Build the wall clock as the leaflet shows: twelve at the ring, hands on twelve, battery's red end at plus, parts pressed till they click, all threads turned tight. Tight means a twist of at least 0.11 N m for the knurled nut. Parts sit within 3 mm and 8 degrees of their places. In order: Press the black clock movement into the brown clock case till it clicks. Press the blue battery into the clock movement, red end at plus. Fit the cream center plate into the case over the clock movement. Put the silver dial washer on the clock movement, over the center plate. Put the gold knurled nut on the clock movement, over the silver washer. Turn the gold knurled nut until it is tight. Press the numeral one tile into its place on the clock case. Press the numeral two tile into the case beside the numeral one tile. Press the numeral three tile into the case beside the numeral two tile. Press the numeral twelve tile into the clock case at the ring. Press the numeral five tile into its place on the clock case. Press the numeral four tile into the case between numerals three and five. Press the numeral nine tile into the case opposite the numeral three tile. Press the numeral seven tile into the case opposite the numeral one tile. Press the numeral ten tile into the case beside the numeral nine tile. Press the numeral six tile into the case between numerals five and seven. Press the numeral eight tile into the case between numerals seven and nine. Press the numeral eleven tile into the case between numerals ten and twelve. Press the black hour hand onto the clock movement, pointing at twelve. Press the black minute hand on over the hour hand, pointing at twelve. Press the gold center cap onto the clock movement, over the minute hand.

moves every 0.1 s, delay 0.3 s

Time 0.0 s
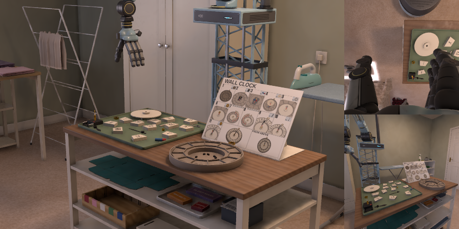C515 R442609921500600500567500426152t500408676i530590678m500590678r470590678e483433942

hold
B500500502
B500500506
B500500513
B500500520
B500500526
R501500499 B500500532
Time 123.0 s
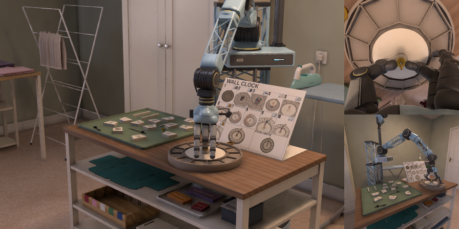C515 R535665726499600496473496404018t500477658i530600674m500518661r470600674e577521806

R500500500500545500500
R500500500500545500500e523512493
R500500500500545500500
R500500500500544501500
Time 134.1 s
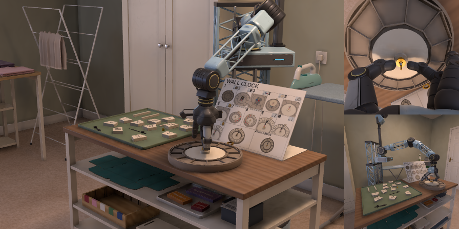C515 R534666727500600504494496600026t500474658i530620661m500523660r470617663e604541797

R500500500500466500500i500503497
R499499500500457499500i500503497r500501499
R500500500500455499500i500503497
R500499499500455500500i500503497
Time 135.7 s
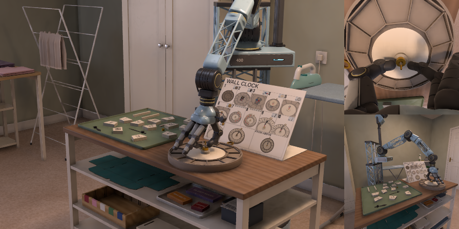C515 R534666726496600497432495426026t500474658i530625657m500524660r470624657e581522805

R501500500500454500500e480497506
R501500500500453499500
R501500500500452499500
R500499501500452499500
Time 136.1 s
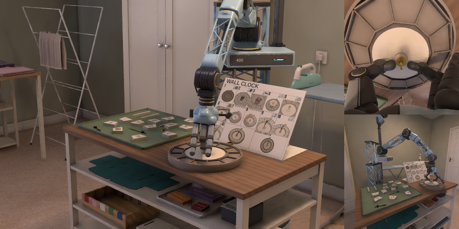C515 R535666726499600496497496400026t500474658i530625657m500524660r470624657e571520808

R500500501500452499500
R500500501500452500500
R500500501500452500500
R501500500500452499500
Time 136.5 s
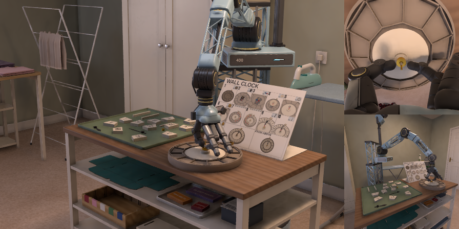C515 R535665727502600496565496424026t500474658i530625657m500524660r470624657e559520812

R500501500500452499500
R499501500500452500500
R500500501500453500500t500501499m500499499
R500500501500453499500t500503499i500498501m500495498r500497502
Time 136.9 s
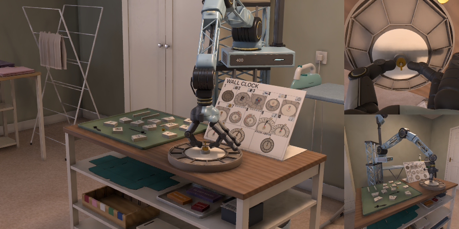C515 R535666727504600499599496488026t500474658i530625657m500524660r470624657e550522815

R500500501501455499500t500503500i500500499m500497500r500501500
R500501500500472500500t500504500i500501499m500496500
Rt500504500m500496501
Rm500496500
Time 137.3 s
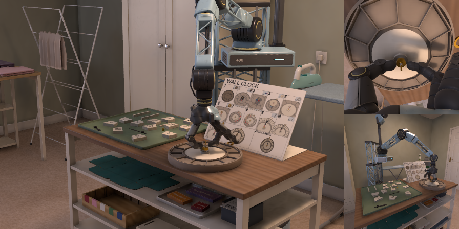C515 R535666727504600502583496556022t500476657i530623658m500521659r470623658e542526817

Rt500499500m500496500
R501500500500500500500t500500499i500499501m500498499r500499501
Rt500503498i500496504m500494497r500495504
R500500500t500507497i500493506m500491495r500493506
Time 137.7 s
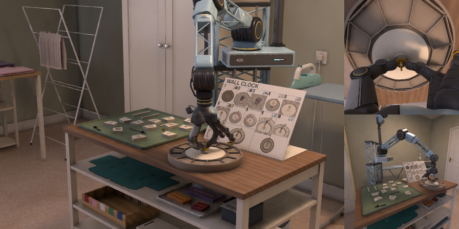C515 R535666727504600502578496562018t500477658i530625656m500518660r470625656e542527817

R500500500500504500500t500508496i500493506m500489494r500493506
R500500500500520500500i500492506r500492506
R500500500500538500500t500508496i500492506m500488494r500492506
R500500500500546500500i500492506r500492506
